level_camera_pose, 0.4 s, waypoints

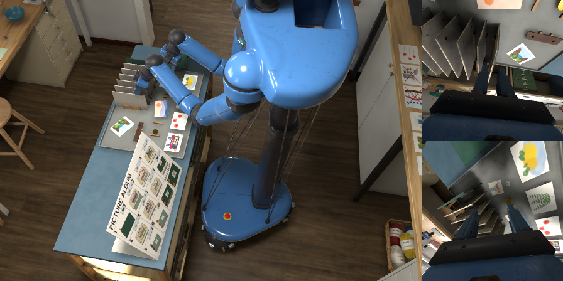R -210 1348 1293, -30 95 12, 83 32 -45, 62. L -339 1353 1152, -46 88 8, -17 0 -99, 22. Base. Camera 1510, 0 84 54, 100 -1 0
R447837573470595512583532455062 L415838538454588508483500401022 B500500500

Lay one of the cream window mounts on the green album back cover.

L409848538454588508484501401022
